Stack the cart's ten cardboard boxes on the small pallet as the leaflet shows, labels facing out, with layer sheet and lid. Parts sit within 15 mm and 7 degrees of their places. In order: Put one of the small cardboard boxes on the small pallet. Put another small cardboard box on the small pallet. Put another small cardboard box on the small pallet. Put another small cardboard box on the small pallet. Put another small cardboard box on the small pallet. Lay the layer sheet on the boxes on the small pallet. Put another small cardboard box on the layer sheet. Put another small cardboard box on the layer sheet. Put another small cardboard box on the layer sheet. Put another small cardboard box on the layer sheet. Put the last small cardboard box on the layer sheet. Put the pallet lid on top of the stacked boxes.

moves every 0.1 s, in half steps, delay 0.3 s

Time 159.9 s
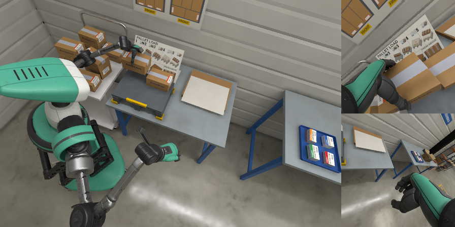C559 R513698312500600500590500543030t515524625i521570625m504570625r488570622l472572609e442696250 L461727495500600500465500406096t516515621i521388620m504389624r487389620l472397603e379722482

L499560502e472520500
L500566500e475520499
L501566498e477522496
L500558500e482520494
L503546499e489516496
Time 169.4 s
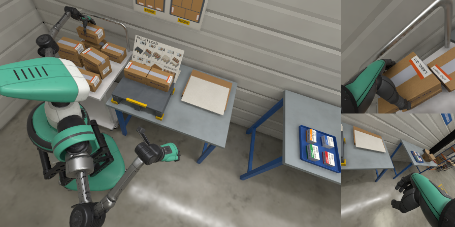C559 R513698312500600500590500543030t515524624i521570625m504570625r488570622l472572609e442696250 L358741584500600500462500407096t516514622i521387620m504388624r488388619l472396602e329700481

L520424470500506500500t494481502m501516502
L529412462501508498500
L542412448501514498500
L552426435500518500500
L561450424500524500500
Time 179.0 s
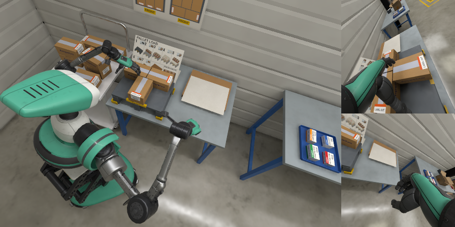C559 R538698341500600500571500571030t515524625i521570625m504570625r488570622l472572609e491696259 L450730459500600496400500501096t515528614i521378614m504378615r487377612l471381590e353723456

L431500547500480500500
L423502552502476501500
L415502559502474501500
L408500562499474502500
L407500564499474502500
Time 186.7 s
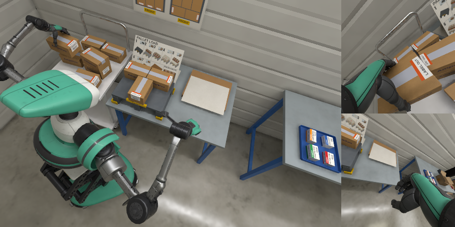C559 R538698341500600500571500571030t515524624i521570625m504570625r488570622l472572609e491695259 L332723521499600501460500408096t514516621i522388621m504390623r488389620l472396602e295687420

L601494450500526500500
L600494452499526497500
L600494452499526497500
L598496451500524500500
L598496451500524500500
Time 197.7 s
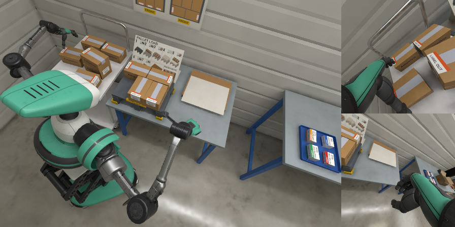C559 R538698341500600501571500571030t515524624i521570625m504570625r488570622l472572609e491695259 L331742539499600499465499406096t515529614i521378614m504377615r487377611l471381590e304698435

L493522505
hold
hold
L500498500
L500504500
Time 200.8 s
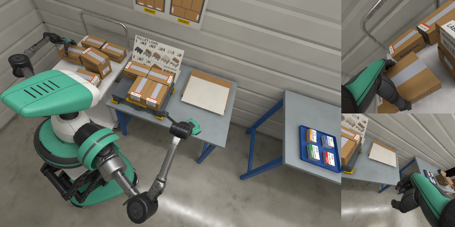C559 R538698341500600500571500571030t515524625i521570625m504570625r488570622l472572609e491695259 L325763543500600500472500404096t517515621i521387620m504389623r487389620l472395602e307702438

L499492497
L499472495
L496446491
L495420485t495481503
L495402481
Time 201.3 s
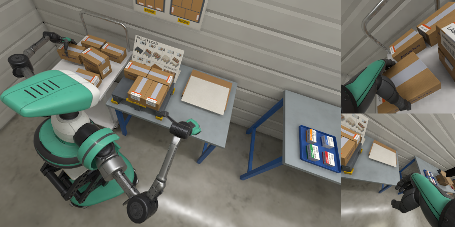C559 R538698341500600500571500571030t515524625i521570625m504570625r488570622l472572609e491695259 L325762543500600500472500404096t516515621i521387620m504389623r487389619l472395602e307702438

L495390476
L499390474498498499500
L517396466498490499500t495482503e486488480
L541410454500484500500e482488475
L563434444500476500500
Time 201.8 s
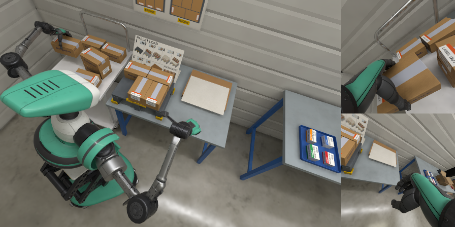C559 R538698341500600500571500571030t515524625i521570625m504570625r488570622l472572609e491695259 L323739539500600500472500404096t515515621i521387620m504389623r487389619l472395602e303697433

L580462438498470499500
L592484438498466499500
L595494440500466500500
L596498438498466499500t498482503r501509503
L596496438498466499500
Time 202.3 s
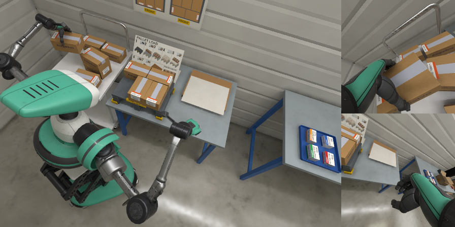C559 R538698341500600500571500571030t515524625i521570625m504570625r488570622l472572609e491695259 L338722525500600500493500400096t514516621i521388620m504389623r487389619l472395602e299692427

L596498438498466499500
L596498438498466499500
L596498438498466499500
L593498441497468501500
L570498455497476501500t498483503r500510503
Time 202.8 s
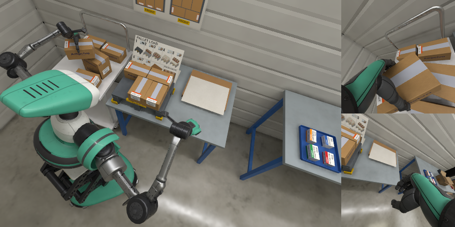C559 R538698341500600500571500571030t515524625i521570625m504570625r488570622l472572609e491695259 L363722509500600501525501403096t514515621i521388620m504389623r488389620l472395602e302695432

L548498470497484501500e544512532
L534498478497488501500e522478518
L531496479500490500500e516462512
L531494479500490500500e517458510
Re502502501 L531494479498490499500e516456509
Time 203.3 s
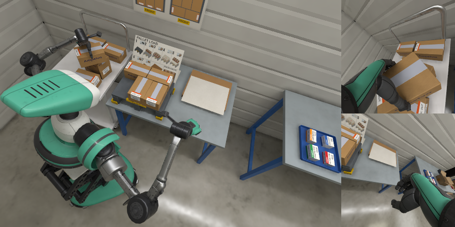C559 R538698341500600500571500571030t515524624i521570625m504570625r488570622l472572609e491695259 L381722498500600500547500412096t515515621i521388620m504389623r487389620l472395602e317705446

Re502506501 L538494474498486499500e526446511
Re502506501 L550496467500482500500t497484503m501511502r501510503e540438512
L556492463500480500500e551430511
L565492457500476500500e566428511
L580490447500470500500e585422508
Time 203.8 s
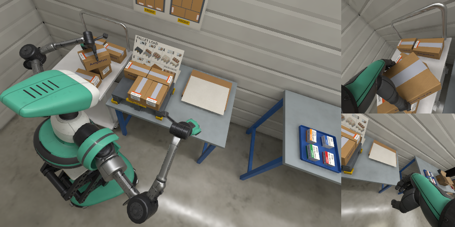C559 R538698341500600500571499571030t515524624i521570625m504570625r488570622l472572609e491696259 L391722492500600500557500418096t515516621i521388620m504389623r487389620l472395602e323694449

L590494441500466500500e606426504
L594492439500466500500e613434497
L595494437500466500500e615446489
L595496437499466497500e615458482
L590502441498468499500e610466474
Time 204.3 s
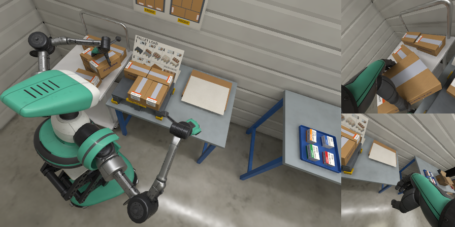C559 R538698341500600500571500571030t515524625i521570625m504570625r488570622l472572609e491696259 L411722479500600500576500436096t515516621i521388621m504390623r488390620l472395602e343674452

L582506446498470499500e603466463
L561516459498478499500e578470462
L531526479499490497500e545486478
L509522493e515498495
L498512499e502502501
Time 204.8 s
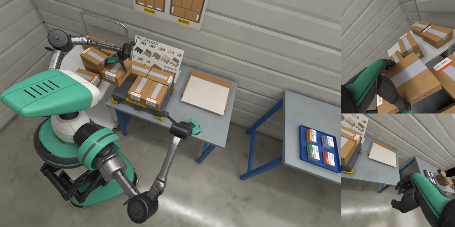C559 R538698341500600500571500571030t515524625i521570625m504570625r488570622l472572609e491696259 L434724464500600500592500461096t516516621i521388621m504390623r488390620l472395602e373663446

L497500501500500500500m501511502r501511503
hold
hold
L499496497
L498500499
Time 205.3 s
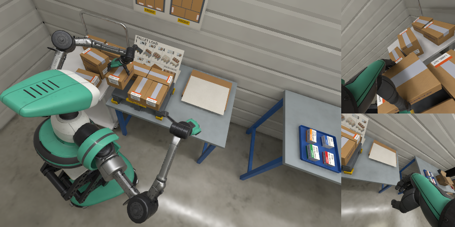C559 R538698341500600500571500571030t515524625i521570625m504570625r488570622l472572609e491696259 L436728463500600500593500464096t516516621i521388621m504390623r488390620l472395602e379661443

L498520499
L498544499
L498566499503500499500
L498578499503498499500
L498578499e517528510
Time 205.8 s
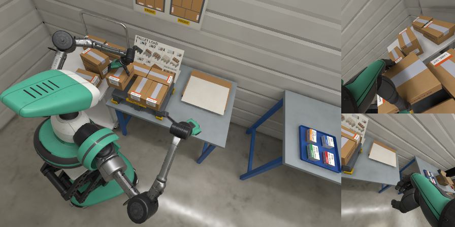C559 R538698341500600500571500571030t515524625i521570625m504570625r488570622l472572609e491696259 L436731462500600500593500464096t516516621i521388621m504390624r488390620l472395602e379662444

L500568500503500499500e518522506
L501548503503500499500
L501534505t497488502i500511503m500509501r500509503
L501516505t499496501i500504502m500503501r500503501
Lt500501500i500499500m500499500r500499500
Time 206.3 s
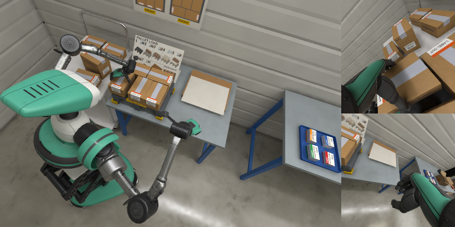C559 R538698341500600500571500571030t515524624i521570625m504570625r488570622l472572609e491696259 L436751462500600502593500464096t516516621i521388621m504390624r488390620l472395602e383669447

Lt500502499i500499499m501499499r500499499l500498499
Lt500501499i500500499m500499499r500499499l500497498
Lt500501499i500499499m500498499r500499499l500497498
Lt500504497i500495496m500494495r500493495l500493495
Lt502506496i500494496
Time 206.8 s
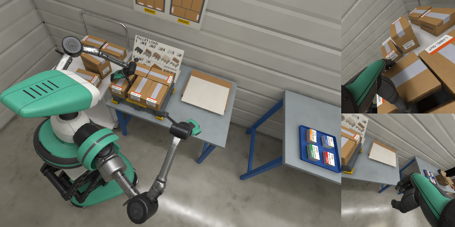C559 R538698341500600500571500571030t515524624i521570625m504570625r488570622l472572609e491696259 L437754463500600502593500464096t516519620i521385619m504387623r487387619l472395602e384672448

Lt497504497i500497498r500496497
Lt499501499i500501501l500496496
L500498500
L498494503495500493500
L499490506493500484500
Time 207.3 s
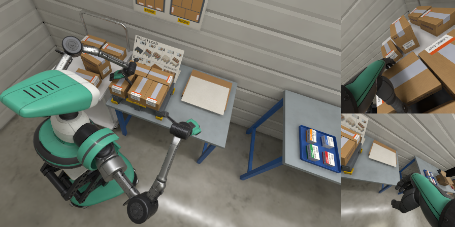C559 R538698341500600500571500571030t515524624i521570625m504570625r488570622l472572609e491696259 L436755463501600502593500464096t515525616i521380615m504381618r487381614l472387596e384672448

L498488511490498478500
L499486513487498474500
L503486511490500478500
L510490503493500484500
L519496495496500491500
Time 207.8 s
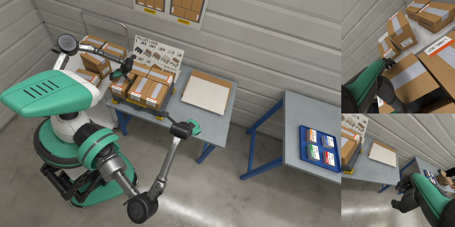C559 R538698341500600501571500571030t515524625i521570625m504570625r488570622l472572609e491696259 L437753465513599496593487466096t515524616i521382617m504381617r487381614l473387596e378671449

L528498491
L532500489m500501501
L529500489i500502501m500502501e531498490
L518500492
Li500502501
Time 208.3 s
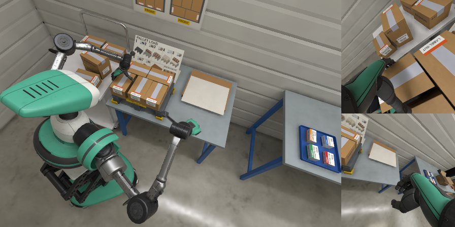C559 R538698341500600500571500571030t515524625i521570625m504570625r488570622l472572609e491696259 L442751464523597492591476466096t515524616i521381616m504380617r487381614l473387596e374672451

Lm500502501
Li500502501
L500496500
L497480501i500502501m499502501
L495460501t500499501i500501500r500503502l499508506
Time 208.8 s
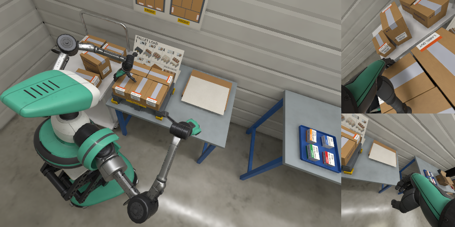C559 R538698341500600501571500571030t515524625i521570625m504570625r488570622l472572609e491696260 L445751463523597492591476467096t515524616i521382616m504381618r487381614l473387596e378671450

L493440500t500492505m500501500r500509505l499514509
L493428500t500488507i500499500m501500500r500512507l500515509
L495428501i500498499r500512505l500509505
L499434502t500492503r500511502e494474487
L500448500t500490502r500511500l500505502e495478488
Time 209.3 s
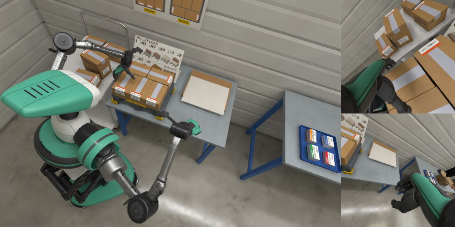C559 R538698341500600500571500571030t515524625i521570625m504570625r488570622l472572609e491696259 L444741463523597492591475466096t515520619i521383617m504383619r487387618l472398604e375669449

L500462500t500489502r500512500l501510503e498486492
L500482500t500494501r500513500l501510502
L500494500t500499500r500513500l500511501
Lr500512500l500512500
Lt500495500r500512500l500511500
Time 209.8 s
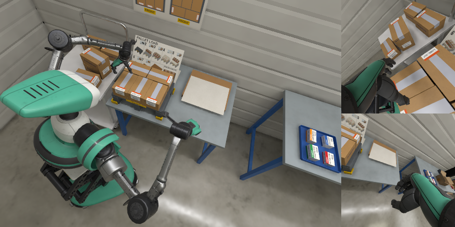C559 R538698341500600500571500571030t515524624i521570625m504570625r488570622l472572609e491696259 L443727464523597492591476466096t515503625i521381616m504382618r487407621l473411609e373663447

Lt500489500r500512500l500505500
Lt500489500r500510500l500504500
Lt500490500r500505500l500503500
Lt500490500r500503500
Lt500490500 B500496503
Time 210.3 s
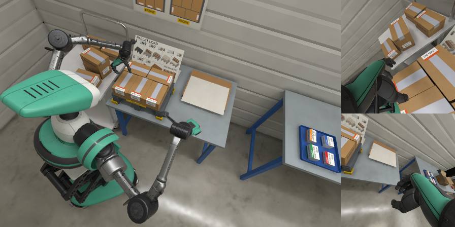C559 R538698341500600500571500571030t515524625i521570625m504570625r488570622l472572609e491696259 L443727464523597492591476466096t515495625i521381616m504382618r487427621l473426609e373663446

Lt500491500 B500491506
Lt500492500 B501485510
Lt500496500r500495501l499495500 B502479513
Lt500496499i500505503m500504502r500457497l499462489 B502473517
Lt500501499i500503502r500488502l499494500 B502468521
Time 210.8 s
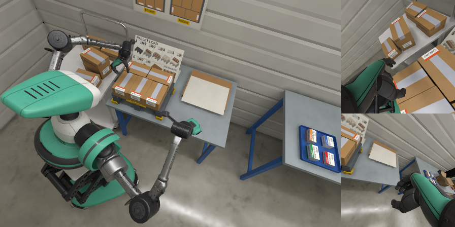C559 R539698342500600500570500572030t515524625i521570625m504570625r488570622l472572609e493696259 L443727463523597492591475468084t515481625i521381616m504382618r487431621l473429609e373663445

Lt500499500i500507505m500508505r500510498l501509501 B502463525
Li500510506m500511505r500509499l501522503 B503459527
Lt499500500i500512506m500511504r500502498l501508500 B503454530
Lt500498500i500513504m500511502r500503499l500505500 B504450533
Li500510502m500511501r500512500l500503500 B504446536
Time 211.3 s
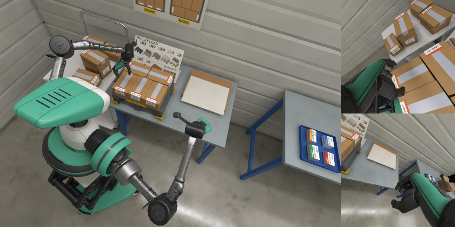C559 R552698343500600500564500577030t515524624i521570625m504570625r488570622l472572609e511696258 L447727457524597494594476475075t515477624i521386620m504389622r487421622l472421609e378663435

Lt500499500i500508501m500512500r500512500 B505443537
Lt500499500i500510500m500512500r500505500 B505441539
Li500512500m499512500r500503500 B505439540
Li500512500m499512500 B505437542
Li500512500m500512500 B505435543
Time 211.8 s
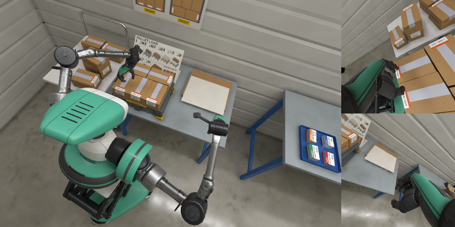C559 R573698348500600501554500584030t515524625i521570625m504570625r488570622l472572609e542696258 L455727448524597497596476487054t515475624i521404625m505408625r487429621l472429609e389663418

Li500512500m500512500 B506435543
Li500512500m500507500 B506435543
Li500505500m500506500 B506435542
Li500505500 B505436542
Lt500492498i500504499m500503499 B505438541
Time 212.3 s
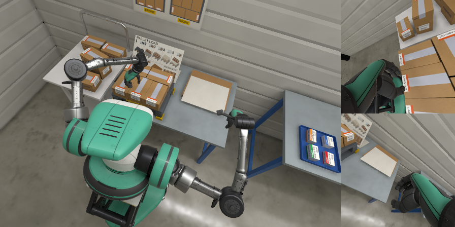C559 R598698358500600501540499592030t515524625i521570625m504570625r488570622l472572609e581696265 L465727438524597501597476502034t515475624i521425625m504427626r487431622l472429609e404663398

Lt499500500i500501500m500501500 B505440539
Lt500502500i500501500 B504443537
Lt500504501 B504446536
B504449534
B504453531
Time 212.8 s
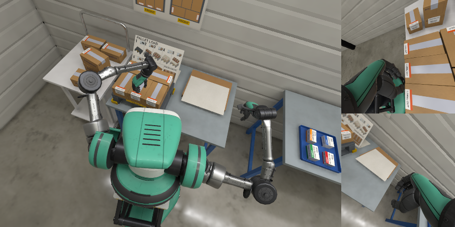C559 R620698372500600501526500597030t515524624i521570625m504570625r488570622l472572609e618696277 L477727430524597505596476517025t515472624i521431625m504432625r487431622l472429609e423663382

B503458528
B502462525
B502467521
B502473518
B501478514
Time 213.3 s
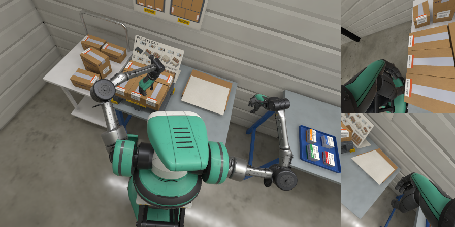C559 R635698384500600500514500599030t515524625i521570625m504570625r488570622l472572609e645696290 L486727426523597507593476528028t515475624i521432625m504432625r487431622l472429609e439663371

B501483511
B501490507
B500496503
hold
hold
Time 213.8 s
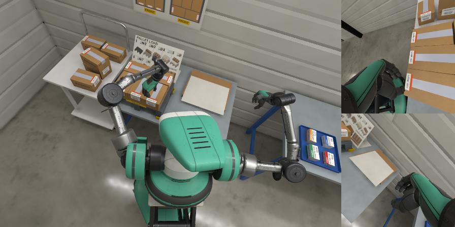C559 R642698391500600500509500600030t515524624i521570625m504570625r488570622l472572609e659696298 L491727424523597509591476533028t515475624i521432625m504432625r487431622l472429609e448663366

hold
hold
R501522510500504500500t500503500i500498500m500498500r500497500l500498500 L509502505502510501500l500501500
R500544521500506500500i500499500m500500501r500496500l500496500 L517504510502520501500
R499564530500508500500t501512497i500495499m500498499r500497500 L522506513502526504500
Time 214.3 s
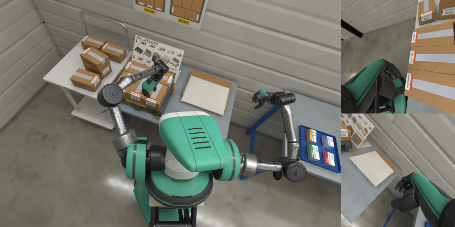C559 R642698391500600500508500600030t515524624i521570625m504570625r488570622l472572609e660696299 L491727424523597509591476533028t515475624i521432625m504432625r487431622l472429609e449663365

R499576537500510500500t500502500i500497500m500497500 L526506515502528504500
R501586542500512500500t500507498i500496499m500497499 L529508517502532504500
R500592544500514500500t499496502i500500501m500499501 L531508518504536505500
R500594544501514498500t500502500i500499500m500499500 L531508518505538503500
R499594546501514498500t500495501i500501501 L531510518505536503500e519498507
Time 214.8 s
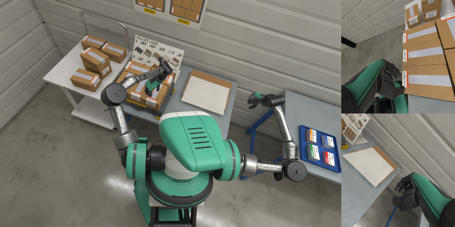C559 R642713398500600500515500599019t516531624i521565625m504567625r488566622l472568609e659695298 L496729427522597506596477514028t515475624i521432625m504432626r487431622l472430609e452664367

R499596546502514501500t500497500 L531510518504536505500
R499596546502514501500 L533508519504536505500
R500596544501514498500 L533508519503538502500
R499594546501514498500 L533508519503538502500
R499594546501514498500 L531508518504536505500
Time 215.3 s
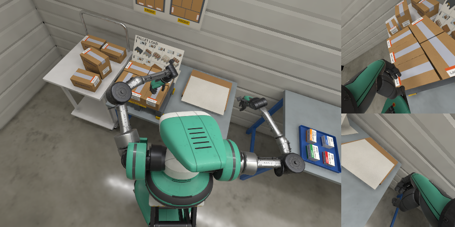C559 R642738411499600500528501596022t515529624i521566626m504565625r488566622l472568609e660696305 L505732432519598502596481479028t515475624i521432625m504432625r487431622l472430609e457664369

R500592544501514498500 L533508519504536505500
R500582539501512498500 L533508519505536503500e513504505
R500570532502510501500 L531508518505536503500e512500503
R500556528502508501500 L531508518505536503500
R501542522501506498500 L531506518505536503500
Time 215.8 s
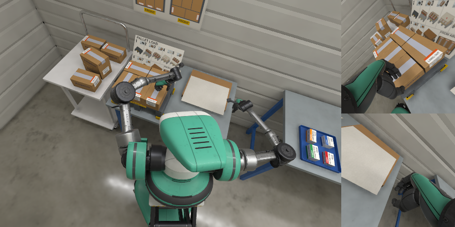C559 R642763422500600499539501592022t515528624i521566626m504565625r488566622l472568609e660703318 L513734437516599498584485447028t515475624i521432625m504432626r487431622l472430609e461666372

R500524512501504498500 L532508516502536504500
L532510516502538504500
L533510519505538503500
L533508519505536503500
L531506518505536503500e511504504
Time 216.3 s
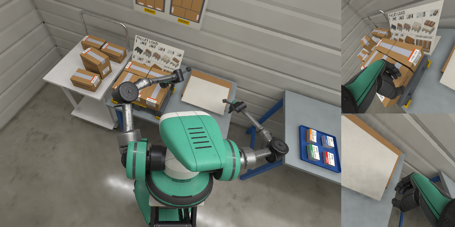C559 R642775428500600500544500590022t515528624i521566626m504565625r488566622l472568609e658709326 L522736442512599496562490422028t515475624i521432625m504432625r487431622l472430609e464668373

L532508516505536503500
R500500500 L532510516505536503500
L533512519503536502500
L532514521503538502500
L533516519504538505500
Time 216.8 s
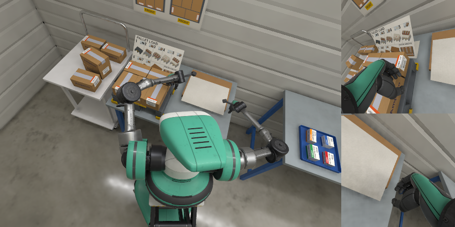C559 R642775428500600500544500590022t515528624i521566626m504565625r488566622l472568609e658709326 L530739447507600497532495405028t515475624i521432625m504432625r487431622l472430609e466670375

L533520519504536505500
L534528522505536503500
L536542526503536502500e519534511
Re501494503 L534556529503534502500e527544513
L528576528503526502500e530554515
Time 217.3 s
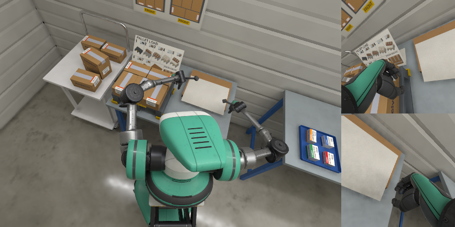C559 R642775428500600500544500590022t515528624i521566626m504565625r488566622l472568609e658709326 L539744453502600498498498400028t515475624i521432625m504432626r487431622l472430609e469676378

L521592528503516502500e533558510
L512596523503508499500
L508586518
L505566515
L504546509
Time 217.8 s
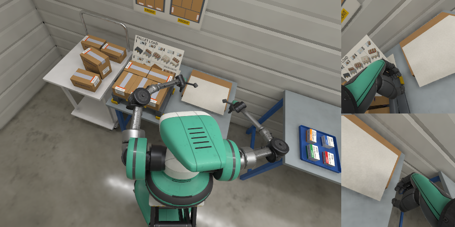C559 R642775428500600500544500590022t515528624i521566626m504565625r488566622l472568609e658709327 L547763460499600500474499404028t515475624i521432625m504432626r487431622l472430609e477689382

L502522504
L499506502
hold
hold
hold
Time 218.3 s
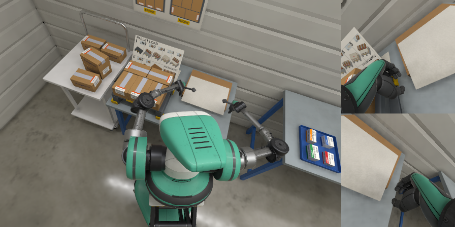C559 R642775428500600500544500590022t515528624i521566626m504565625r488566622l472568609e658709327 L548776463500600500473500404028t515475624i521432625m504432626r487431622l472430609e482700383

R498518503 L500520500
R497536505 L499540502
R497552505 L499556502499500502500
R501554503 L499556502
R500548500 L499548502e510546494
R500534500501500498500 L500536500e506542494
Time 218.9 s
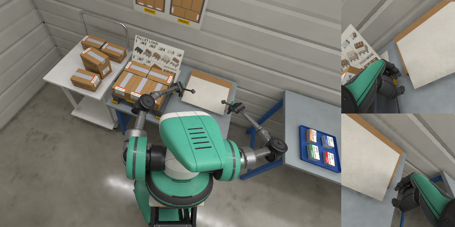C559 R642780429500600500544500590022t515528624i521566626m504565625r488566622l472568609e658710328 L547782463500600500474500404028t515475624i521432625m504432626r487431622l472430609e483703382

R490518501 L506520497e507528495
R482504503 L517506494e509514496
R481498505 L520500493e510508499
R483498506 L517500491e508508498
R485498505 L513498494e506508497
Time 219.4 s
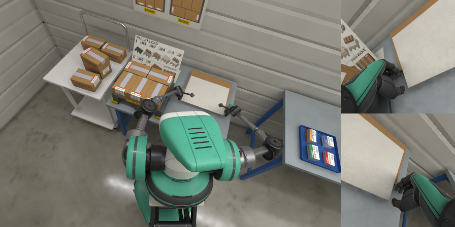C559 R641790430500600500544500590022t515528624i521566626m504565625r488566622l472568609e656713331 L549791463500600500473500404028t515475624i521432625m504432626r487431622l472430609e486713381

R488498505 L512498495e506508497
R489500503 L511500493500500500500
R491496504 L510498494
R491484504t502500500i501499499 L510486494t502500500
R492472502 L510474494i502501500e489500503
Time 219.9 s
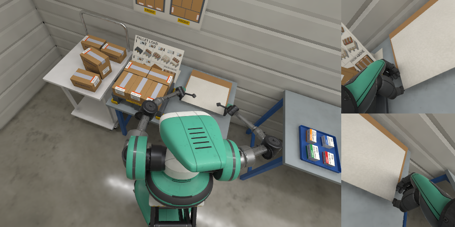C559 R638790431501600500545500589022t514528624i520566626m504565625r488566622l472568609e656714333 L551791462499600500474500403028t514475624i520431625m504432626r487431622l472430609e488716380

R492464502i502499499 L510462494t503500500e485502503
R490460501t503499501i502499500 L509462493t503500500e485498503
R491462504 L510464494t503500500i502502500e490492501
R491472504t502503500i501500500 L511474493t503500500
R489484503t502508498i500497499m500498500 L513484494
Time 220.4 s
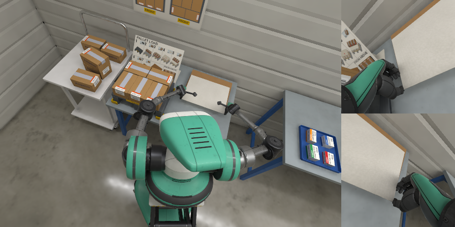C559 R638784431501600500545500589022t514529624i521566625m504565625r488566622l472568609e656713332 L551786462499600500475500403028t514474624i521431625m504432626r487431622l472430609e486716381

Rt501505499 Lt503500500
Rt502502500i500498500m500499500
Rt502499500i501498500m500501500
R490494501t502498500 L511494493t503500501i501502500
R488478493 L508476486
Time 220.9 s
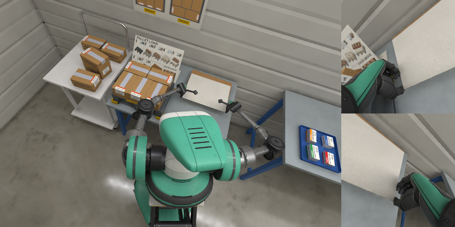C559 R638780431501600500545500589018t513532624i520567625m504564625r488566622l472568609e657712331 L551782462499600500475500403027t514474624i521432626m504432626r487431622l472430609e484714381

R485456486i501498500 L504456477t504500501
R481432477 L500434468t504500500
R480418470t502499501i501499500 L497420461
R481410466 L496410459i501502499e452448502
R479406465 L493406457e456446500
R472406465 L486406457e454450496
